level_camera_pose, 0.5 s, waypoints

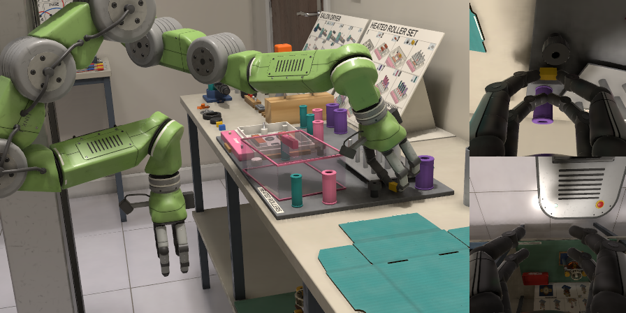R -158 559 1160, 0 100 0, -21 0 98, 59, tips 18 -38 147, 18 37 147, -18 38 147, -18 -37 147. L 298 426 1187, 40 90 18, -41 0 91, 19, tips 18 18 146, 18 -17 146, -18 -6 142, -18 6 142. Base. Camera 1245, -2 29 96, 100 6 0
R460640540500600500479500598059t500500500i500500500m500500500r500500500 L574607547540590518459500591019t500500500i500500500m500500500r500500500 B500500500

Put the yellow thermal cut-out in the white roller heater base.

R460640540500600500479500598060 L569587556540590518460500592005t500496498i500506498m500495501r500505501
